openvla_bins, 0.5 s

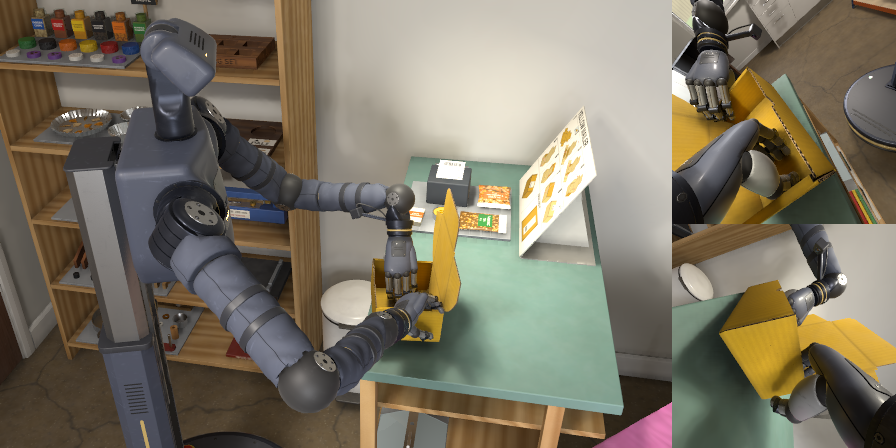R 199 223 1578, 64 48 59, 2 -79 62, 27, tips 15 26 125, 21 68 126, 4 67 125, -13 71 122, -30 64 109. L 139 159 1743, 6 78 63, 7 -63 77, 27, tips 17 -24 125, 21 -66 125, 4 -66 125, -12 -67 121, -27 -69 109. Base. Camera 1951, -2 -84 -54

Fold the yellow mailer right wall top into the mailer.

127 141 135 123 129 126 60 128 128 128 128 129 128 129 129 129 128 127 128 131 132 127 128 139 134 135 132 124 81 125 125 128 128 128 128 128 128 128 128 128 128 128 128 128 128 128 128
